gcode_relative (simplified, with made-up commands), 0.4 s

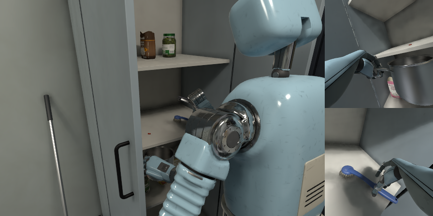R 606 -178 934, 22 14 -97, 54 -84 0, 25, tips 16 51 128, 25 119 127, 5 67 96, -11 120 122, -27 130 106. L 424 189 832, 55 -6 -83, -70 -58 -42, 0, tips 17 -85 123, 24 -97 126, 6 -93 126, -11 -94 122, -27 -113 107. Camera -234 456 1373, 84 -42 -34, -45 -89 -2

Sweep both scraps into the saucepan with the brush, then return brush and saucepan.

T1 G91 G1 X-0.7 Y0.6 Z-21.6 A0.0 B0.0 C0.0 S24.6
T2 G91 G1 X0.0 Y0.0 Z0.0 A0.0 B0.0 C0.0 S0.3
